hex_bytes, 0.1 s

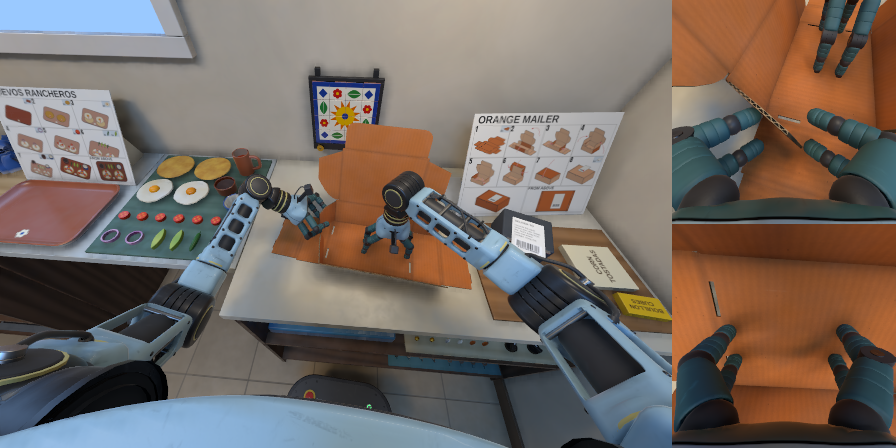R 145 564 359, 1 100 0, -99 1 14, 104, tips 19 -58 131, 19 62 130, -19 60 130, -19 -58 131. L -29 540 435, 78 62 5, 6 0 -100, 41, tips 19 28 112, 19 -29 113, -19 -29 113, -19 28 113. Base. Head 8 52. Camera 579, 0 79 62, 100 0 0

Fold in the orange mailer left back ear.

8008008008008008001B58008008008008008008008008008008008008858288827AB7FE83CA31800800800800800800800800800800800800800800800800800
